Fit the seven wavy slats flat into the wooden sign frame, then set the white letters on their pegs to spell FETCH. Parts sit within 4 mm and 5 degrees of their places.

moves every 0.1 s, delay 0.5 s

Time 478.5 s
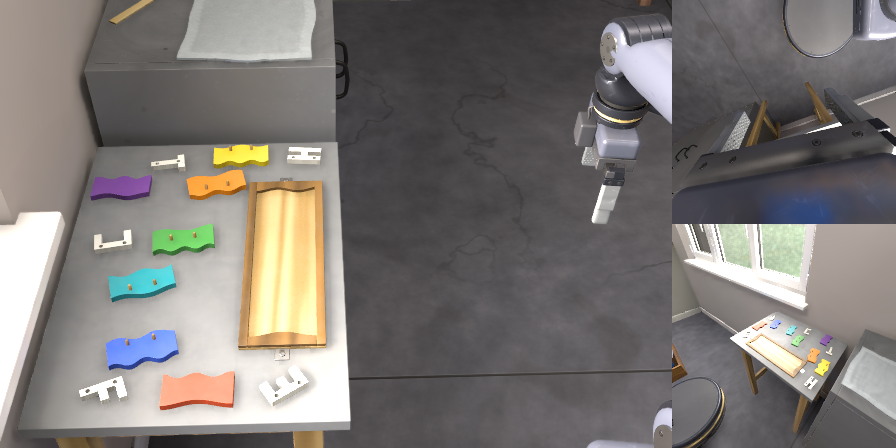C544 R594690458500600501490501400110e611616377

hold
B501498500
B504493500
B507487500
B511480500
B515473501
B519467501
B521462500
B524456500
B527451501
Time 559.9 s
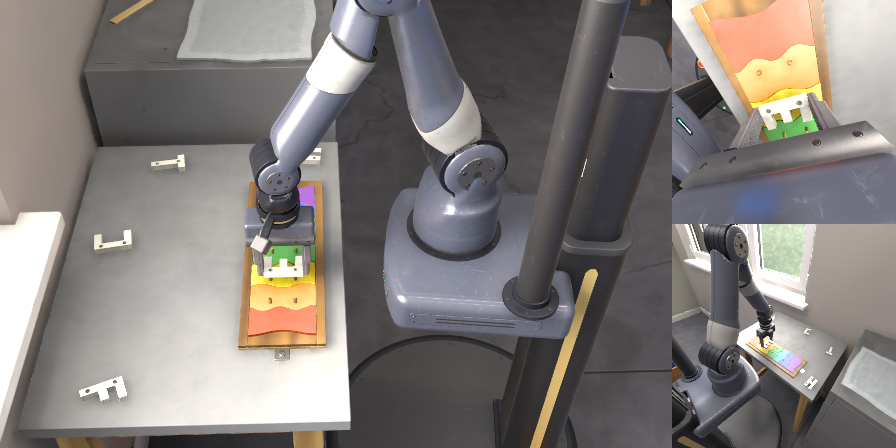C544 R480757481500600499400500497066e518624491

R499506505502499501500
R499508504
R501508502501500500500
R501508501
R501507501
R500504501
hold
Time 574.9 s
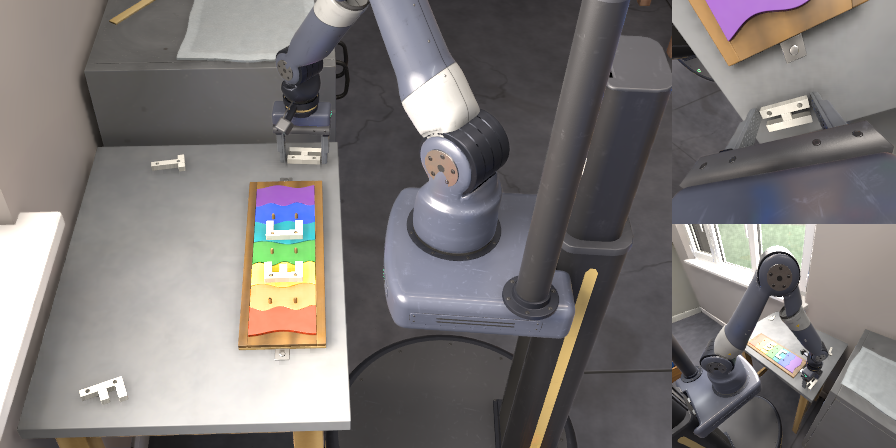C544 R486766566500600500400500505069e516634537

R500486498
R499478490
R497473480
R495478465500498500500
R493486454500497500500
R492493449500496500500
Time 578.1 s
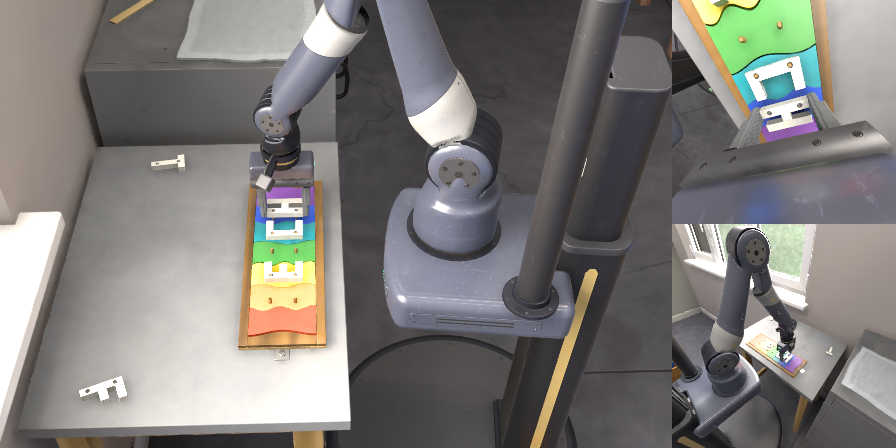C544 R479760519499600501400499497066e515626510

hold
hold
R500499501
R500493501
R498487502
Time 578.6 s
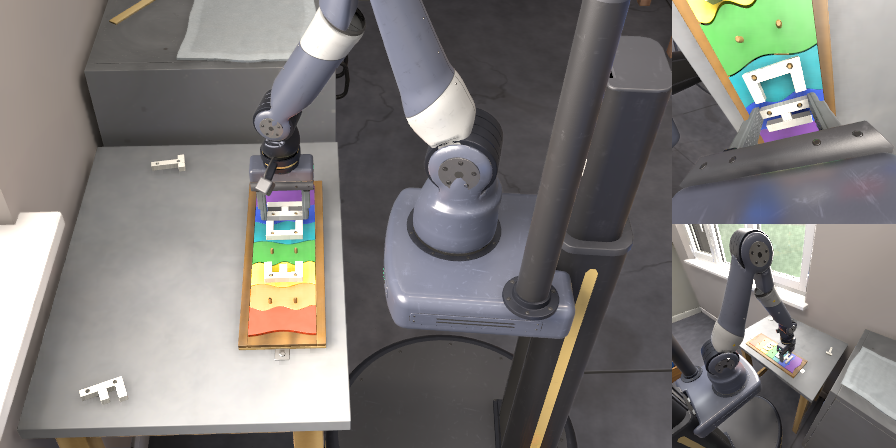C544 R479762519500600500400500497069e513627510

R488483509
R475483517500499500500
R464487525500498500500
R459494529500497500500
R456499531500496500500
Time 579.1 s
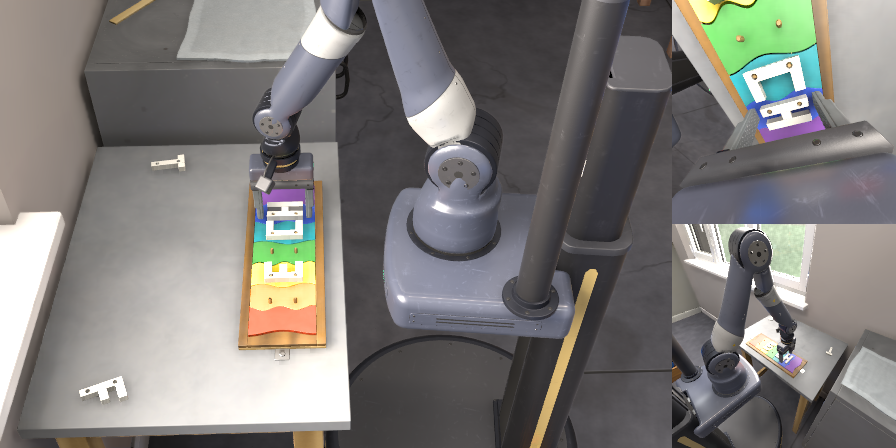C544 R479760520499600501400499497079e514626510

R456500531500496500500
R457500531500496500500
R456500532500496500500
R456500532500496501500
R456501531500496501500
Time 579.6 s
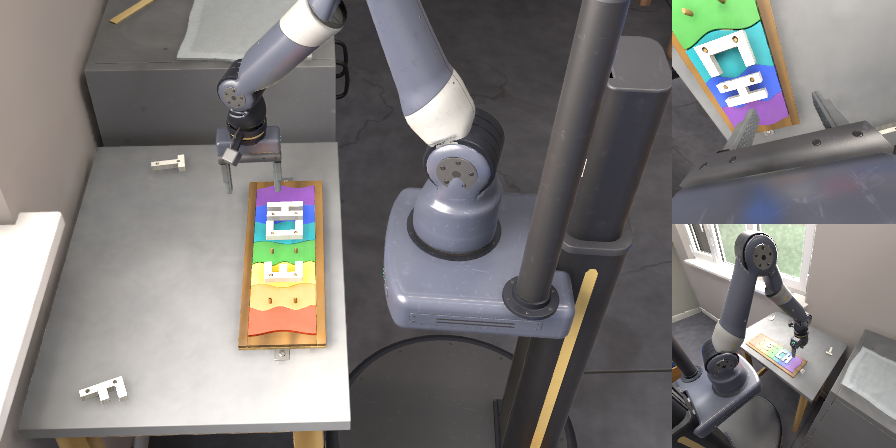C544 R462754531500600500400500493079e512628514

R457502530500497500500
R460503528500498500500
R467505523
R474508518501499501500
R485508511
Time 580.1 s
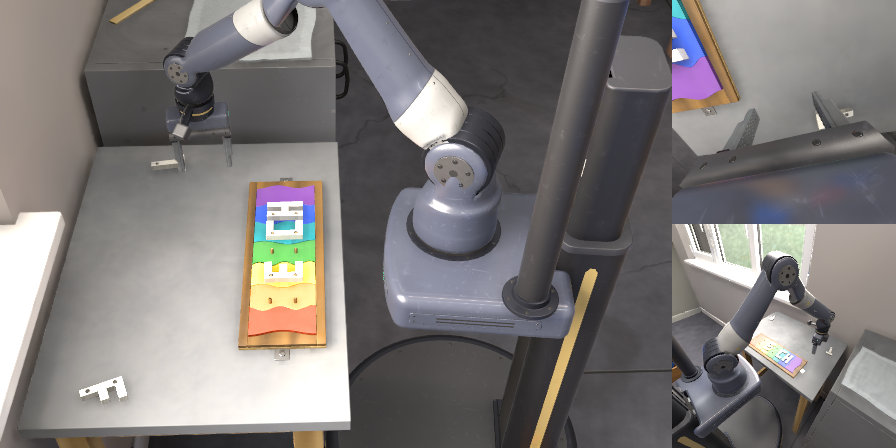C544 R437754548500600500401500485079e498639523

R493507505
R498503502
hold
hold
hold
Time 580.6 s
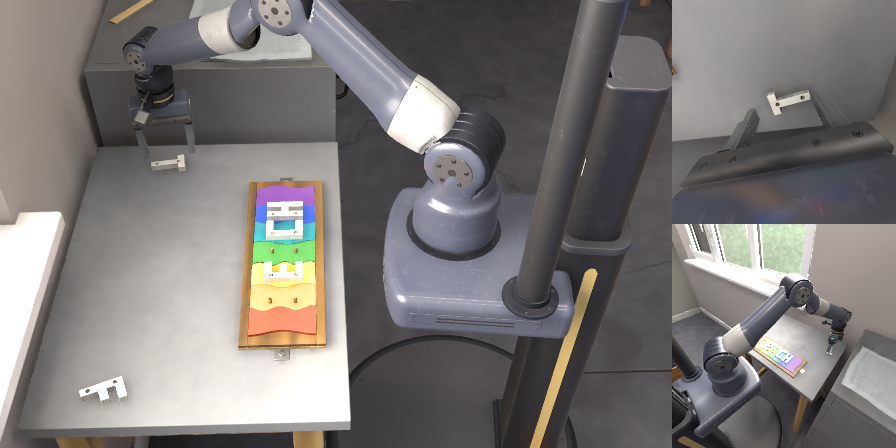C544 R419757561501600500402500482079e486656530

hold
hold
hold
R502499499
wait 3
R501503500
R501508500
R501513500
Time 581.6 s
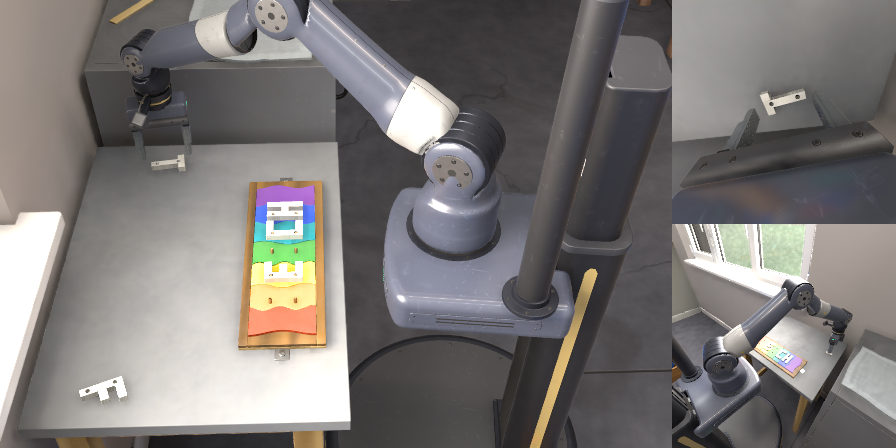C544 R418758562500600500402500482079e485658531

R501513500499500501500
R501511500
R502507500
R501503500
R501500500
R501499500501500500477
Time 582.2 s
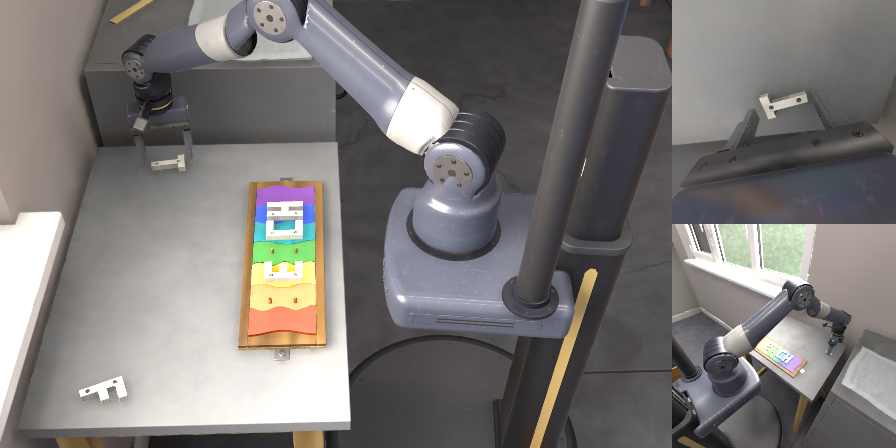C544 R418762562500600500402500482079e484660532

R501499500
hold
hold
hold
hold
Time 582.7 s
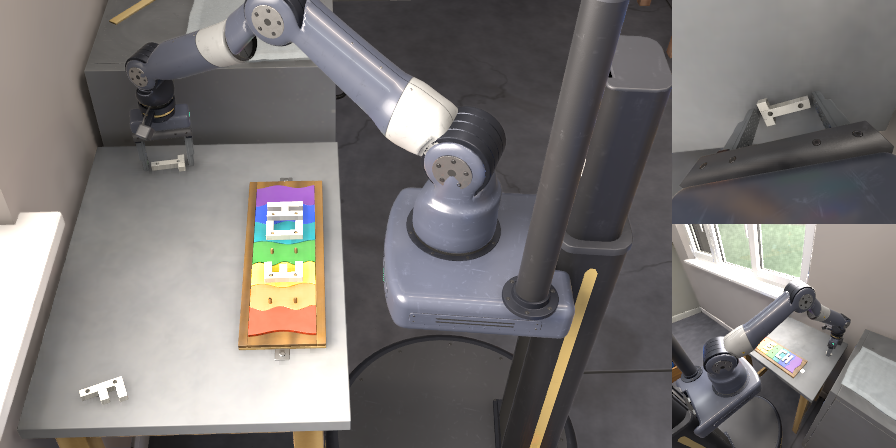C544 R418766562499600499402499482079e483662532

R501493500
R502486499
R508477492
R516473483499497500500
R525477474500482500500
R531486468500466500500
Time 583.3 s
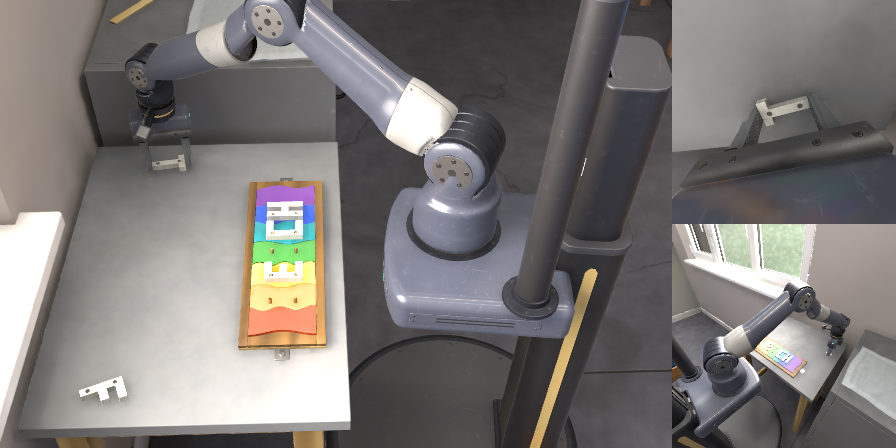C544 R418765562499600500402499482066e483661532

R532493466500457500500
R530496469500454499500
R527499472500454499500
R526499475500455500500
R525499476500454500500
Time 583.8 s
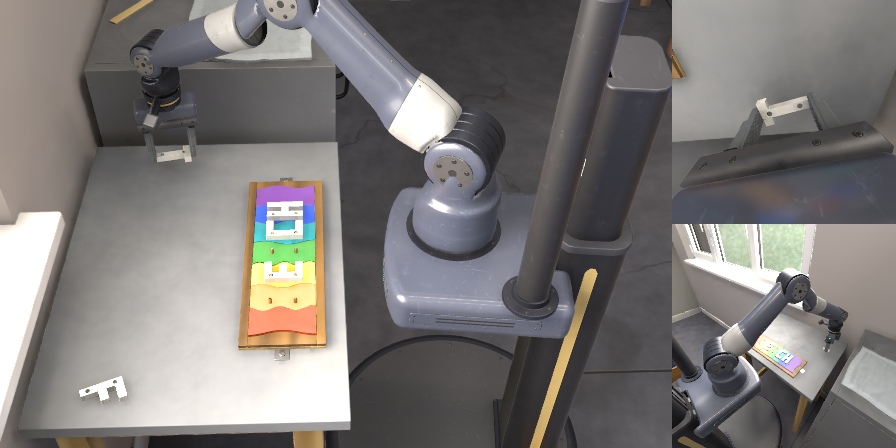C544 R424755555499600500404499471066e489650528

R523499477500454500500
R523499476500454499500
R523499476500454499500
R523499477500454500500
R524499477499454500500
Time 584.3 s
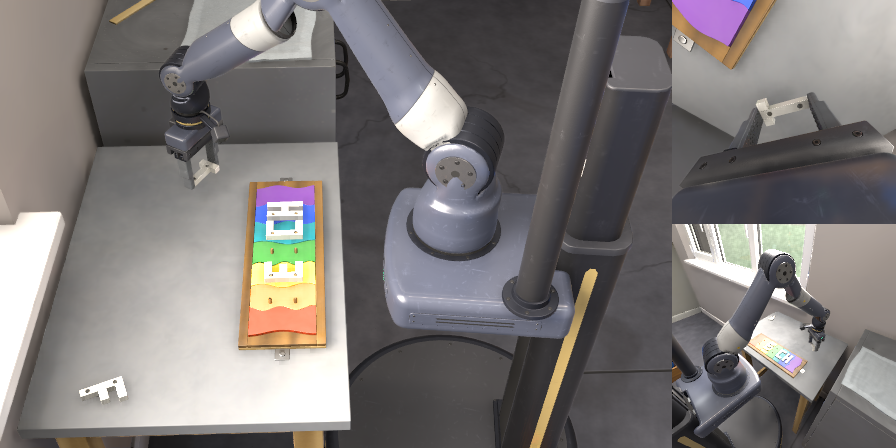C544 R440753539499600501458500409066e499638519

R525499475499453500500
R525499474500453500500
R527499472500454500500
R529500470500456500500
R531501469500461500500
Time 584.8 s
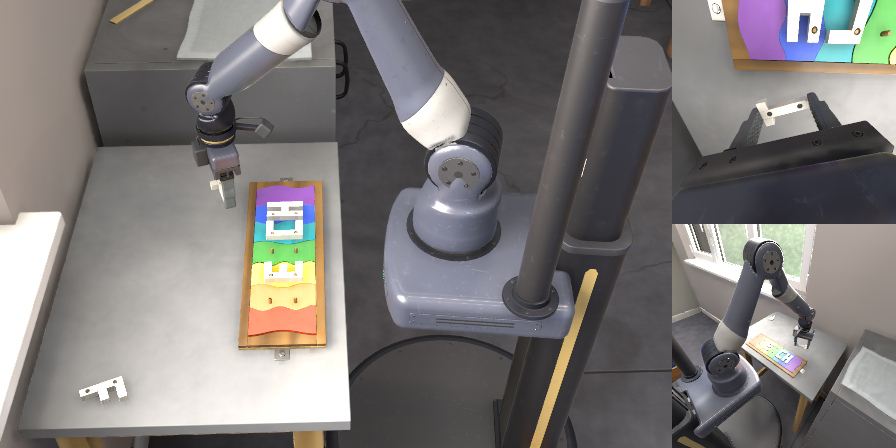C544 R452753526499600501543501410066e506631512

R530501470500470499500
R526503474500484499500
R521505478
R514506486499499500500
R508505493
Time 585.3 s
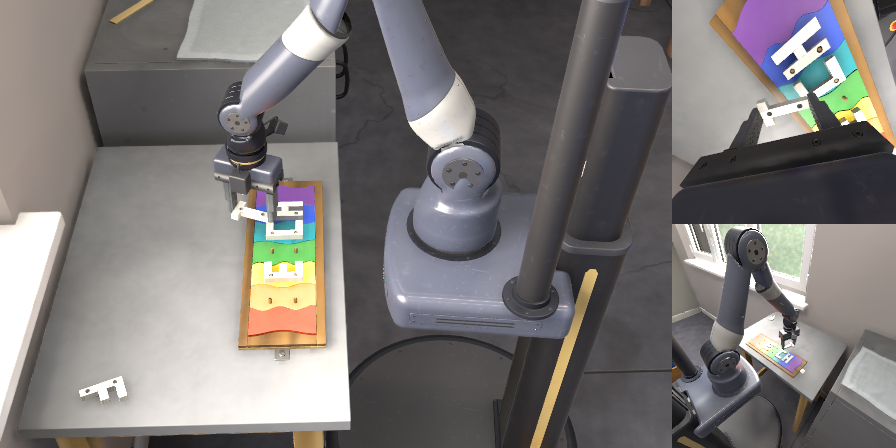C544 R467753511498600500597502474066e515625505

R504503497
R501501499
hold
hold
hold
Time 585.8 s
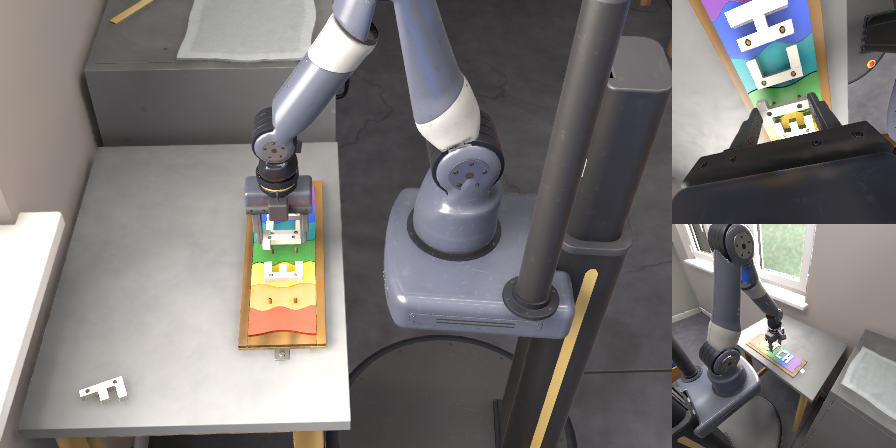C544 R479756498499600500600501503066e520623499

hold
R500500501
hold
R500500501
hold
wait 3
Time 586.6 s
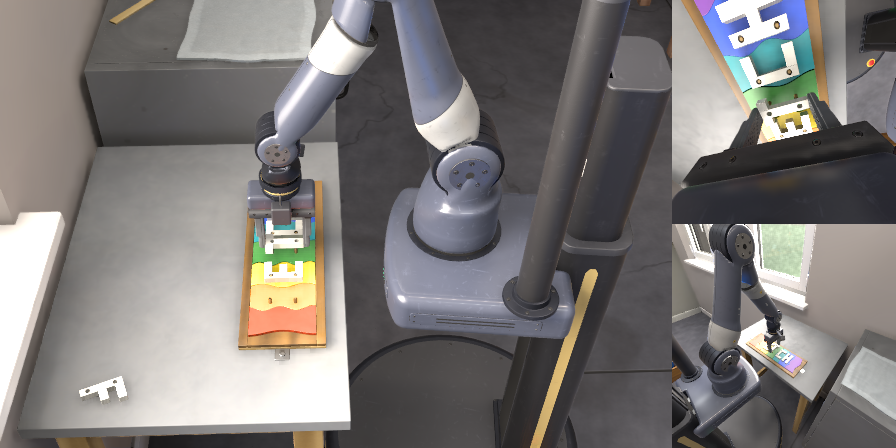C544 R480757497499600500600501503066e519623499

hold
R500501501
R499503501
R499505501
R499506501501500501500
R500506501
R501507501500500500500
R501507501
R500506500
hold
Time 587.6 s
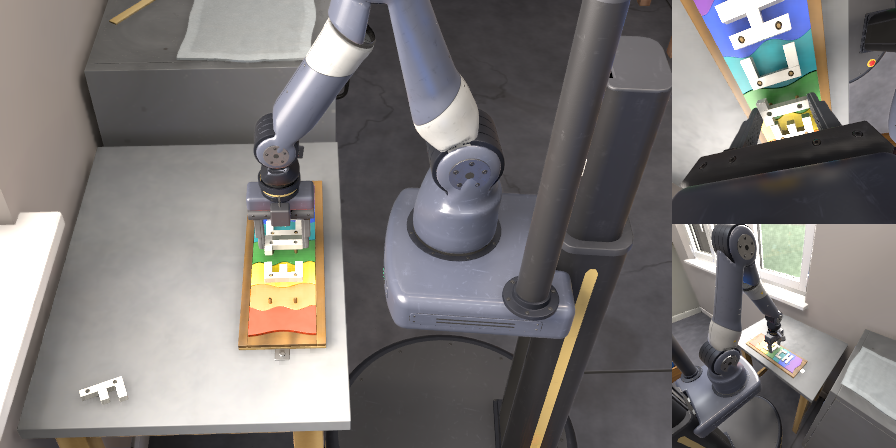C544 R479758497499600500600501503066e517624499

hold
R500502500500500500510
R501502500500500500509
hold
R500499501
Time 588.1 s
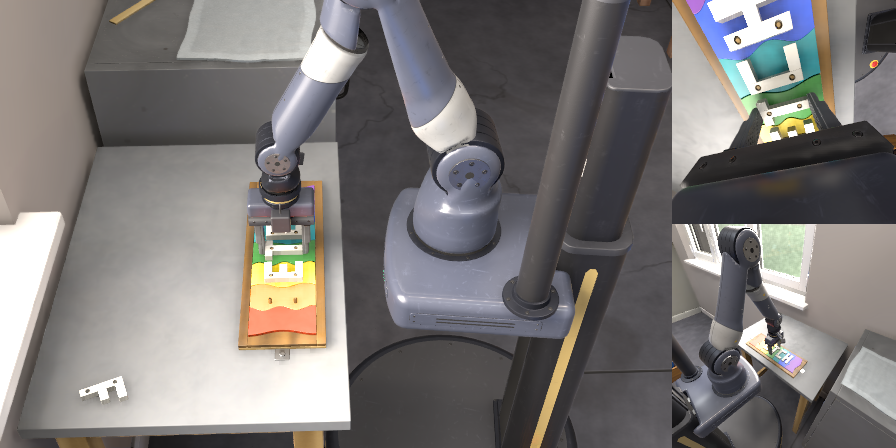C544 R479762498499600500600501503066e513626498

R500498501
R500493500
R499487498500500500467
R490483490500502500500
R480482479500504500500
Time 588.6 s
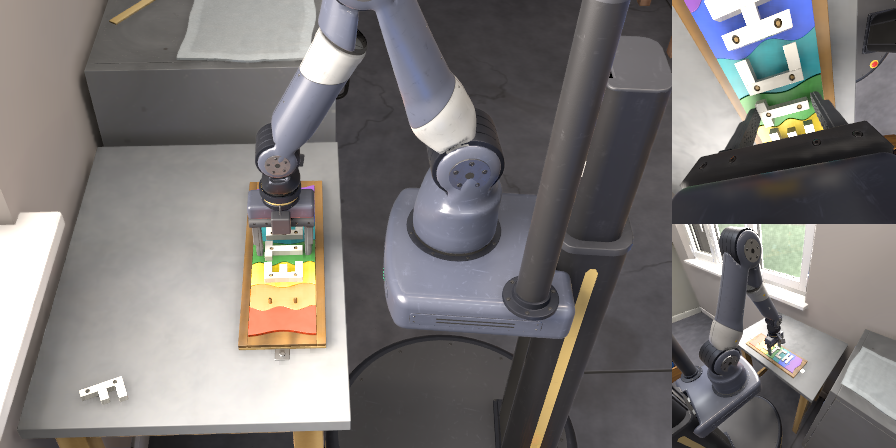C544 R479762497499600500600501503075e513626498

R471487469499509500500
R466493464498515500500
R464498461497520500500
R463499460497522501500
R463500460497524501500
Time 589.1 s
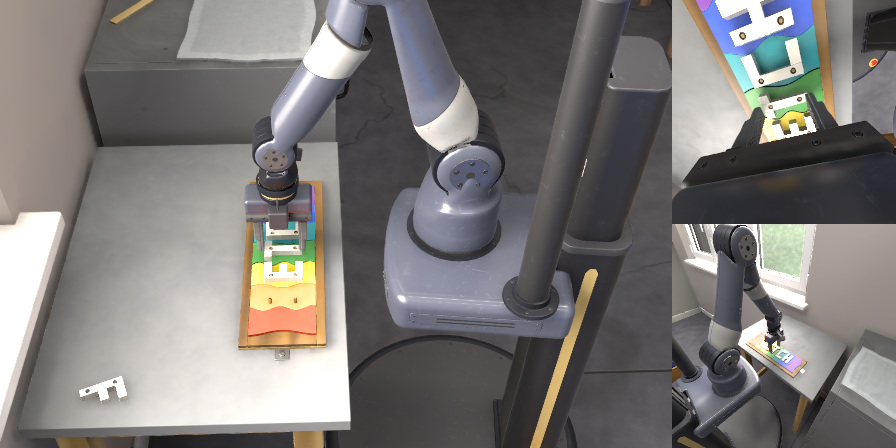C544 R477757496498600500600502502057e517624498

R463500461497526502500
R463500460497527502500
R464500461497526502500
R463500462498526502500
R463500462498525503500
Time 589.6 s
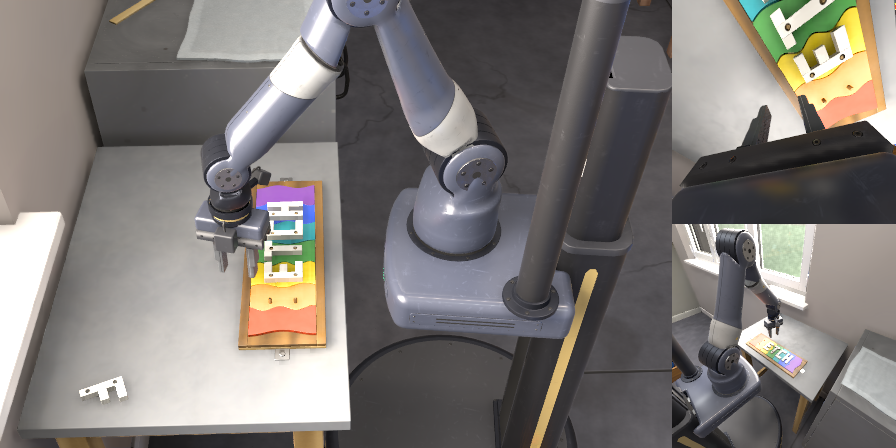C544 R459753476498600498596501473042e510628489

R463500461498523503500
R464500462498520502500
R464501463499517502500
R467503466499512502500
R473506471499506502500
